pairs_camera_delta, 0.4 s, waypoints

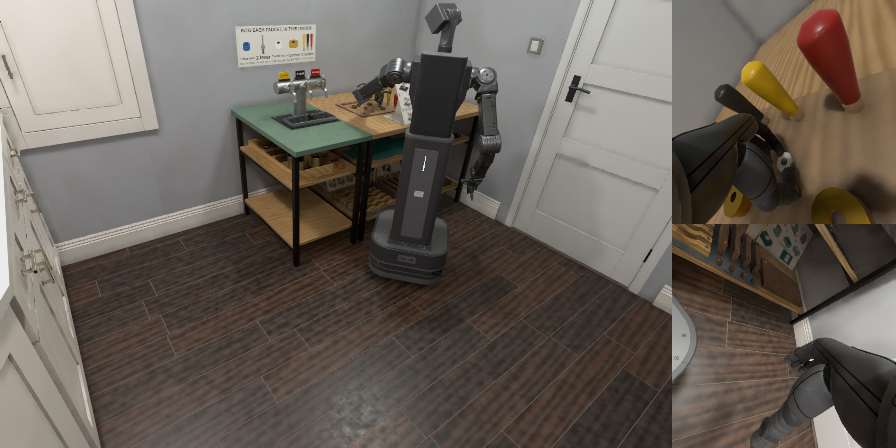R 788 -166 2279, 11 89 44, 11 -45 88, 81, tips 13 -10 103, 18 89 104, 3 90 105, -11 90 102, -24 88 86. L 295 -783 2600, -5 82 56, -24 54 -81, 8, tips 14 -24 90, 15 -52 92, 6 -37 54, -8 -33 49, -18 -34 44. Base. Camera 1515, 5 -84 -55

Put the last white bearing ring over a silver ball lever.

R: position x=+0 y=+0 z=+0 rotation rx=+0.1 ry=+0.0 rz=+0.0 thumb thumb_x=+0 thumb_y=+0 thumb_z=+0 index index_x=+0 index_y=+0 index_z=+0 middle middle_x=+0 middle_y=+0 middle_z=+0 ring ring_x=+0 ring_y=+0 ring_z=+0 little little_x=+0 little_y=+0 little_z=+0 | L: position x=+0 y=-9 z=-6 grip=-8 thumb thumb_x=+0 thumb_y=-6 thumb_z=-2 index index_x=+1 index_y=+7 index_z=-3 middle middle_x=+0 middle_y=-1 middle_z=-2 ring ring_x=+0 ring_y=-1 ring_z=-2 little little_x=+0 little_y=-1 little_z=-1 | base forward=+0 left=+0 turn_left=+0.0
